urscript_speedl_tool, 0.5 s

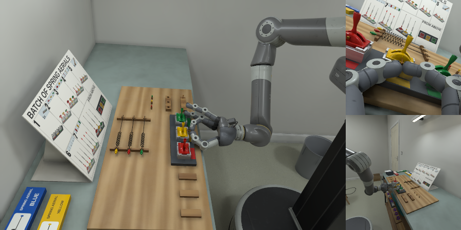R 121 653 769, -100 -2 -5, -4 -35 94, 0, tips 0 -14 158, 30 96 176, 0 8 161, -30 98 175. Base. Camera 708, 5 60 80, 100 -8 0

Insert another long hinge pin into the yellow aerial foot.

speedl(in_tool([0.000, 0.000, 0.000, 0.00, 0.00, 0.00]), a=5)
rq_move(233)
set_thumb([0.000, -0.007, -0.002])
set_index([0.000, 0.049, -0.032])
set_middle([0.000, 0.013, -0.002])
set_ring([0.000, 0.059, -0.037])
set_base([0.000, 0.000, 0.000])
